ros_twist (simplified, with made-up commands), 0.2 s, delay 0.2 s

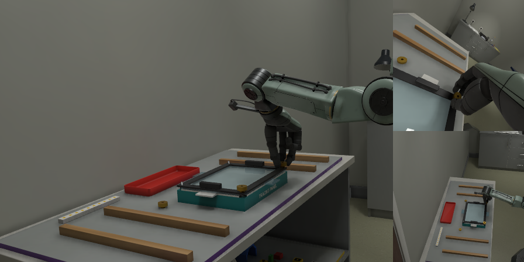R 502 -402 80, 0 0 -100, -52 -86 0, 16, tips 20 39 148, 31 73 150, 8 75 149, -13 49 76. Base. Camera 454 878 370, 22 -96 -15, -97 -22 -6

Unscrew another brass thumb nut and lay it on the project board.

twist: {linear: {x: -0.001, y: 0.001, z: 0.000}, angular: {x: 0.02, y: -0.02, z: 1.43}}
gripper: {position: 0.000}
thumb: {thumb_x: 0.002, thumb_y: 0.010, thumb_z: 0.000}
index: {index_x: -0.004, index_y: -0.012, index_z: 0.001}
middle: {middle_x: -0.001, middle_y: -0.009, middle_z: 0.001}
ring: {ring_x: 0.000, ring_y: 0.005, ring_z: -0.013}
cmd_vel: {linear: {x: 0.000, y: 0.000}, angular: {z: 0.00}}
